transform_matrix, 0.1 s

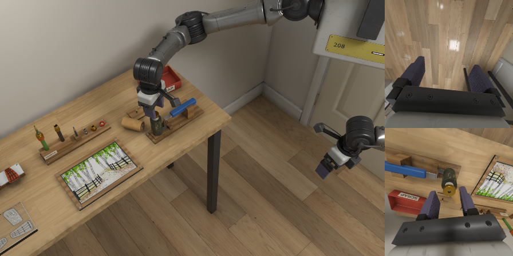R 457 -590 146, 0 0 -100, 100 -8 0, 44. L 445 14 104, 3 -16 -99, -82 56 -11, 94. Base. Camera 1200 -133 1108, -58 -25 -78, -37 93 -2
right matrix: 0.081 0.997 -0.004 0.457 0.997 -0.081 0.002 -0.590 0.002 -0.004 -1.000 0.146; gripper: 0.044
left matrix: -0.571 -0.820 0.027 0.445 -0.813 0.561 -0.157 0.014 0.114 -0.111 -0.987 0.104; gripper: 0.094
base: 0.000 0.000 0.000

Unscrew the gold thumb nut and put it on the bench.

right matrix: 0.081 0.997 -0.003 0.457 0.997 -0.081 0.002 -0.590 0.002 -0.003 -1.000 0.138; gripper: 0.036
